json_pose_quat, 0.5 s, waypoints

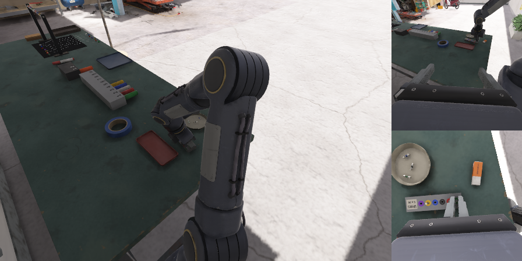R 336 -489 35, -15 -36 -92, -93 37 0, 8. L 420 69 237, 20 -89 -40, -98 -18 -10, 110. Camera 18 -68 630, 40 -58 -70, -82 -57 0
{"right": {"position": [0.336, -0.489, 0.035], "rotation": [0.166, 0.552, -0.810, 0.112], "gripper": 0.008}, "left": {"position": [0.420, 0.069, 0.237], "rotation": [0.317, 0.625, -0.557, 0.445], "gripper": 0.110}}

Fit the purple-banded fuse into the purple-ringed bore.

{"right": {"position": [0.337, -0.490, 0.036], "rotation": [0.166, 0.552, -0.810, 0.111], "gripper": 0.000}, "left": {"rotation": [0.317, 0.625, -0.557, 0.446]}}
